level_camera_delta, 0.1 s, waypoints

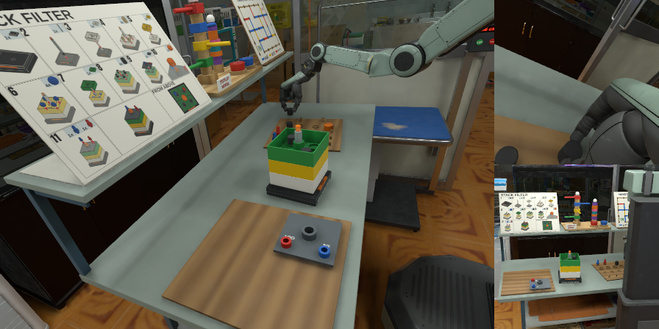R 146 419 1183, -9 99 -12, -82 0 58, 12, tips 20 34 148, 21 75 150, 9 54 76, -13 51 67. Base. Camera 494, -6 50 86, 99 12 0

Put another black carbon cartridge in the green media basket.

R500479500501499499488t501507498i501494499m500500500r500500500 B500500500
